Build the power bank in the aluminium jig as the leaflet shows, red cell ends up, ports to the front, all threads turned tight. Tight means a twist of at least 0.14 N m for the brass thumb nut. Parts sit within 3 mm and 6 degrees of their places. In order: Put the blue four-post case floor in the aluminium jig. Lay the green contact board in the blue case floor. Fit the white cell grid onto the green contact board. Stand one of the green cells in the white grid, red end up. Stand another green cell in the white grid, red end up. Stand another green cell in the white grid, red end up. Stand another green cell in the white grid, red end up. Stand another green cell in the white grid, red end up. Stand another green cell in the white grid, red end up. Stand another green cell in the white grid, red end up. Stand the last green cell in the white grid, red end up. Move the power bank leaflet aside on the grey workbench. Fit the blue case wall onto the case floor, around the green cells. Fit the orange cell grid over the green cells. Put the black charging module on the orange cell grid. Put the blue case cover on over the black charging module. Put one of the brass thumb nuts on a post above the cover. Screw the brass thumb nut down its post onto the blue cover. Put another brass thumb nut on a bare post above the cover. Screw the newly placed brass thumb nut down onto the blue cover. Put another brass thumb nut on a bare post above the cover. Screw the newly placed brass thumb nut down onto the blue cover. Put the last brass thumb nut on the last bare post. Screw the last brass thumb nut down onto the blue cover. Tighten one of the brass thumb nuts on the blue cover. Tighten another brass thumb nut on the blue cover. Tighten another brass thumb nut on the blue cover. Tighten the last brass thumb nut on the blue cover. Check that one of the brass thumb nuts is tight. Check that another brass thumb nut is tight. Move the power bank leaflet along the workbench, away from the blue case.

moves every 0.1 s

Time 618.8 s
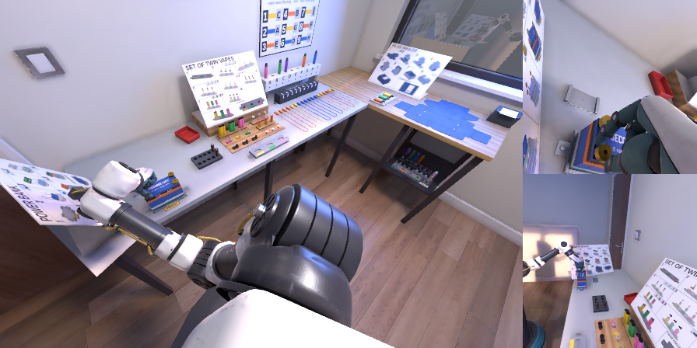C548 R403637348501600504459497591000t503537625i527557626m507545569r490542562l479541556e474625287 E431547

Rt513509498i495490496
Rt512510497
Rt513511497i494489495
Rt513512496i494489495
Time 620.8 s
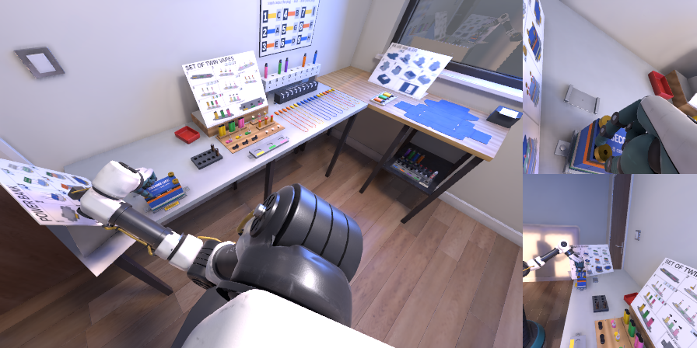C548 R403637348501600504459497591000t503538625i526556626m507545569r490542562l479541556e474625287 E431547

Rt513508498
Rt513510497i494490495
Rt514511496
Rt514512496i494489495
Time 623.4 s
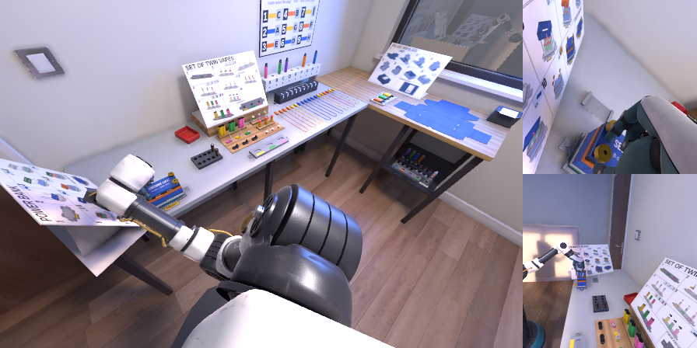C548 R403637348500600504432497573016t515526625i515569626m506544573r490540566l478539560e480627293 E431547

R501498499499483500500
R501497499499483501500
R500497499500484501500
hold
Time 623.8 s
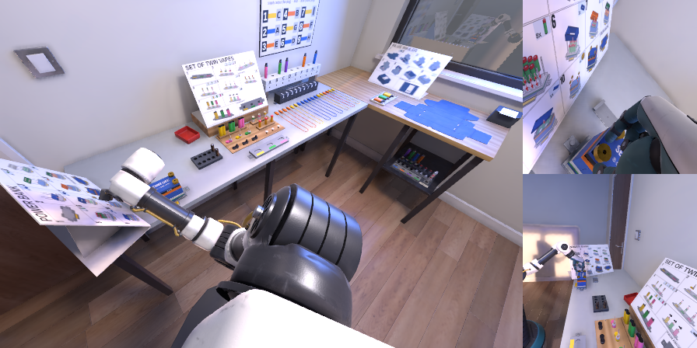C548 R403636348499600504414497551016t515526625i515569626m506544574r490540566l478539560e485627299 E431547

R500499498500497500500
R501499498
hold
hold
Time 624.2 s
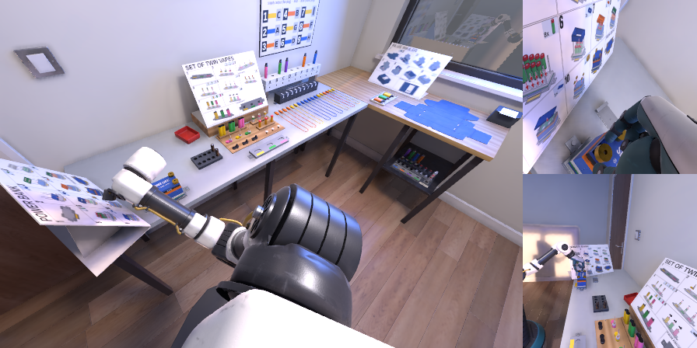C548 R403637348499600504413497549016t515526625i515569626m506544574r490540566l478539560e486627300 E431547

hold
hold
R500499499
Rt500506500i500494500
R500499499
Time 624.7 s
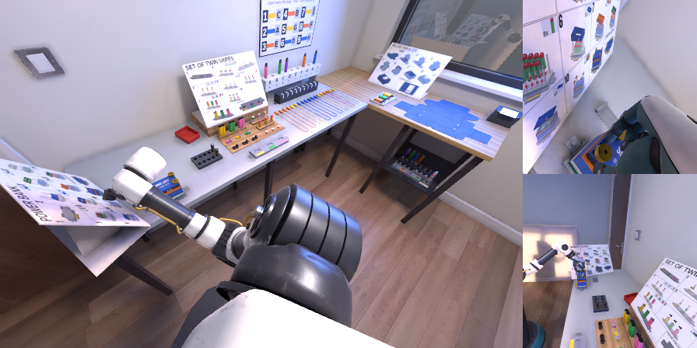C548 R403637348499600504413497549012t515528625i515566626m506544574r490540566l478539560e486627300 E431547

Rt500506500i500494500
Rt500500499i501493500
Ri501493500
Rt500505499i500495499
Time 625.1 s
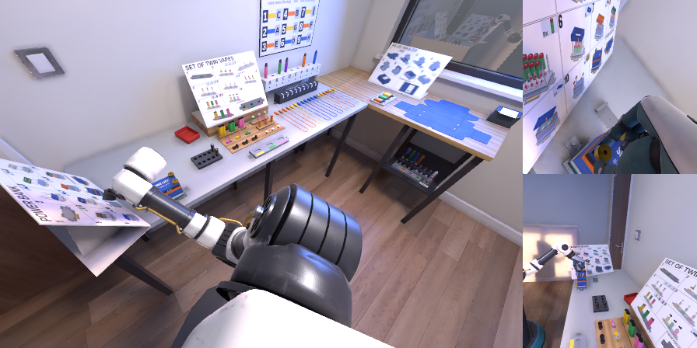C548 R403637348498600504413497549009t515529624i516561627m506544574r490540566l478539560e486627300 E431547

Rt501512498i501491497m500500498r500500498l501500498
R501499498t501517496i502487495m500500497r500500497
Rt501517495i502486494l501501497
Rt502517495i503484494m500500497r500500497l501500497
Rm500500497r500500497
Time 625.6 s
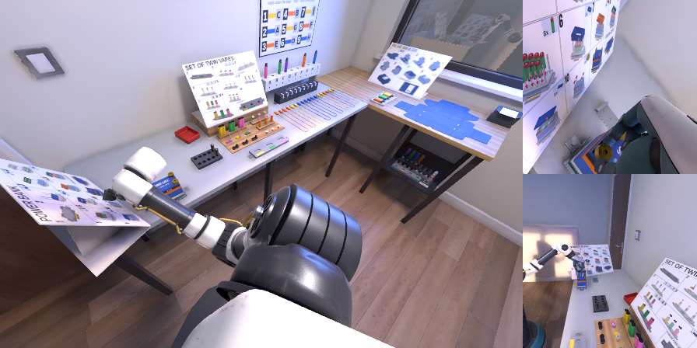C548 R403637348499600504413497549006t515531624i515561626m506544571r490540563l479539557e485627300 E431547

Rm500500497r500500497l500500498
Rt501516495m500500497r500500497l500500498
hold
R500498498500504500500m500500497r500501497l500501498
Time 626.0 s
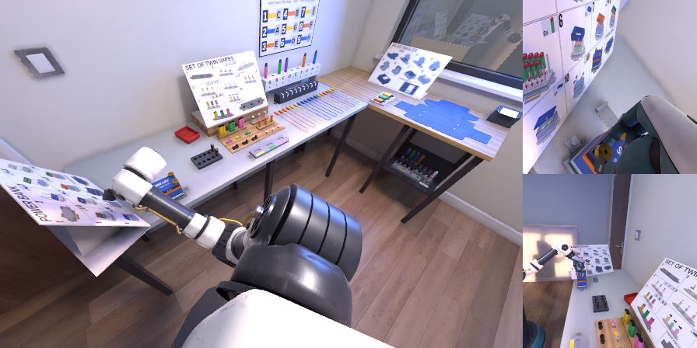C548 R403637348499600504413497550007t515531624i516561626m507544567r491540559l479539554e485627300 E431547

R500498498500511500500
R500498498500513500500m500500497l500501498
hold
Rt504516496m500501497r499501499l500501499
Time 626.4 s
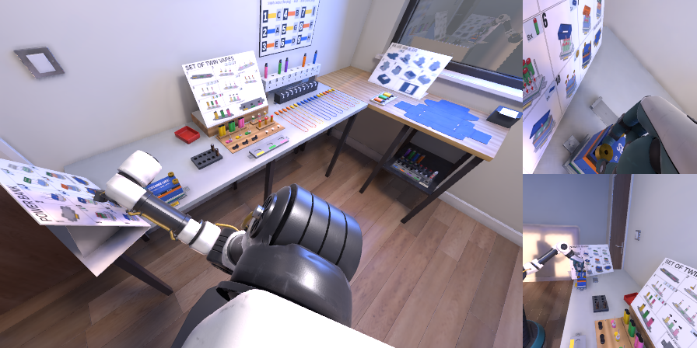C548 R403637348499600503420497561006t513532624i516561626m507544564r491541557l479540552e483627296 E431547

hold
hold
R500498499501508500500t505516495r500501499l500501499
R500498499501515500500
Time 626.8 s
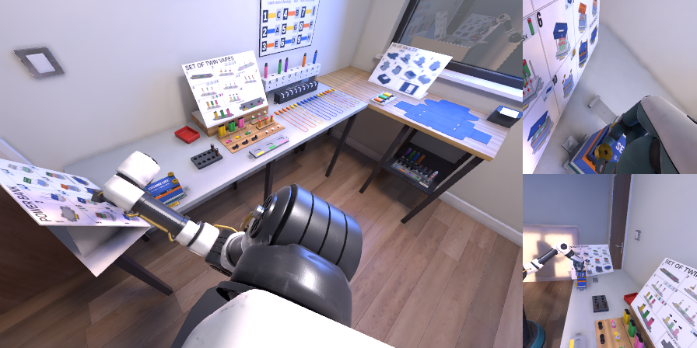C548 R403637348500600504425497566007t513531625i516561626m507545562r490542556l478542551e482627295 E431547

R500498498500518500500
R500498499500517500500
R501498499500512500500
R501498499t508516495r500501500
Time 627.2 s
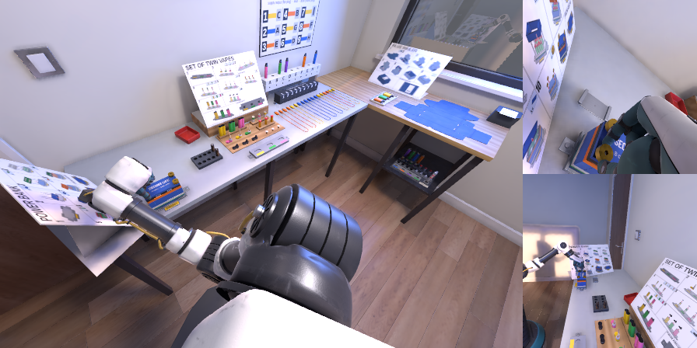C548 R403637348500600503439497579007t511532624i517561626m507545562r490542556l478542551e478626291 E431547

hold
Rt510517495i501485495
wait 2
R501498499501494500500
R501498499501488500500
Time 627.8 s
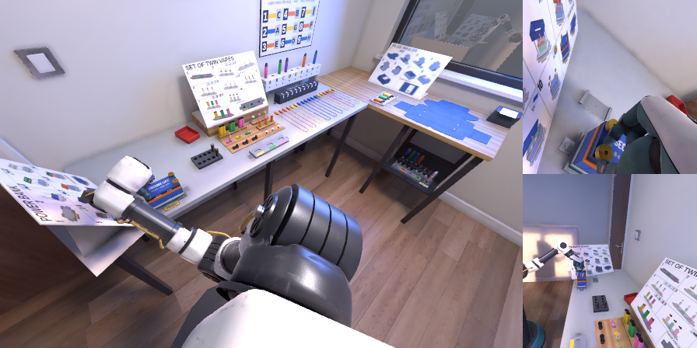C548 R403637348500600504436497577007t512531624i516561626m507545562r490543556l478542551e479627291 E431547

R501498499500485500500t510517495
R501499499500485500500
R501499499500485500500
R500498498500486500500
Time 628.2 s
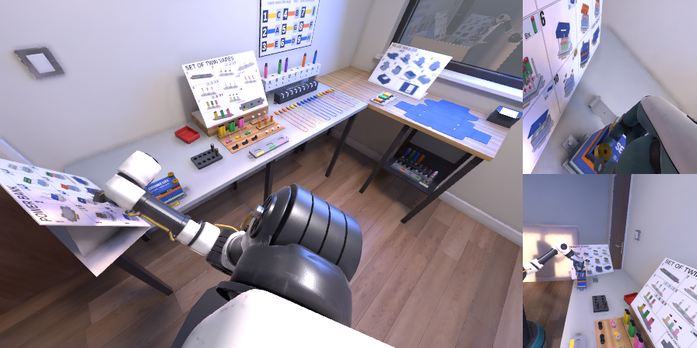C548 R403637348500600504419497559007t516531625i515561626m507545562r490543556l478542551e483627296 E431547

R500498498500491501500
hold
hold
R500499498500506500500t504520493i503481493m500500501l500500501
